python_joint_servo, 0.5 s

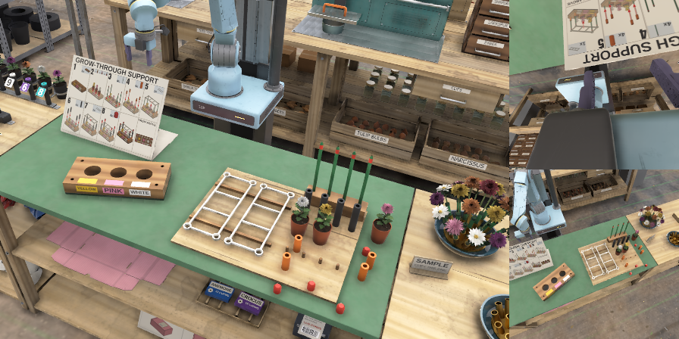R joints -20 11 -41 106 -13 77 -46, 456 -110 328, 0 0 -100, 0 -100 0, 72. Torso joints 518. Base. Camera 1698 787 1064, -73 -28 -63, -39 92 5
arm.servo_j([-0.352, 0.200, -0.722, 1.855, -0.233, 1.345, -0.800])
arm.gripper.move(0.072)
torso.move(0.518)
base.move(0.000, 0.000, 0.000)

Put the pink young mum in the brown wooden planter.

arm.servo_j([-0.354, 0.199, -0.721, 1.855, -0.235, 1.344, -0.797])
base.move(0.000, 0.106, -0.002)
